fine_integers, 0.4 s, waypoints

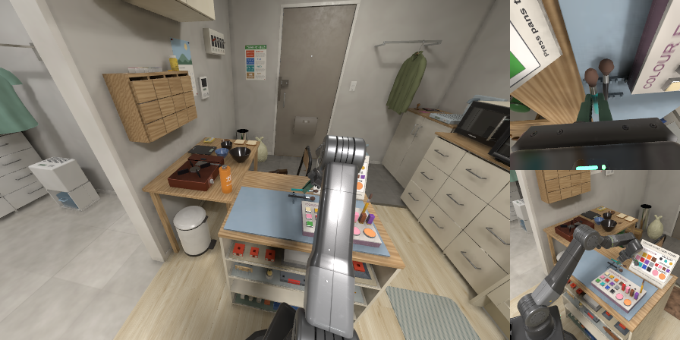R 658 260 62, -21 46 -87, -91 -42 0, 11. Base. Camera -94 53 639, 69 50 -53, 58 -81 0
65788,26042,6222,-23464,15071,6281,1054,0,0,0

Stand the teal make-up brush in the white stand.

65523,19042,9870,-26100,16802,863,0,7,10,1
